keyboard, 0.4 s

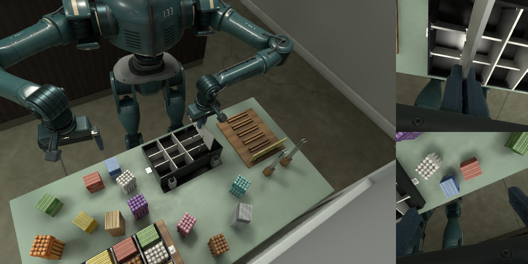R -270 633 328, 0 100 0, -95 0 -32, 110. L 91 766 534, 0 100 0, -87 0 -48, 3. Base. Camera 957, 9 83 54, 99 -10 0

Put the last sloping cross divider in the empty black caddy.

L> a3 f17 q1 x3
